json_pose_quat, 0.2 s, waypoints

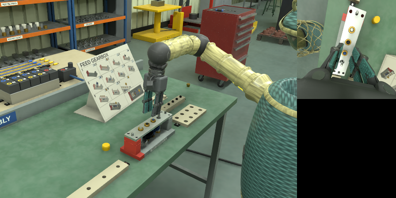R 577 -34 975, 4 10 -99, 95 -33 1, 29. Base. Camera 305 977 1527, 25 -87 -44, -95 -29 4
{"arm": {"position": [0.577, -0.034, 0.975], "rotation": [0.028, -0.813, -0.580, -0.046], "gripper": 0.029}, "base": [0.000, 0.000, 0.000]}

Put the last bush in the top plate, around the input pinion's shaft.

{"arm": {"position": [0.577, -0.034, 1.017], "rotation": [0.028, -0.812, -0.581, -0.045]}}
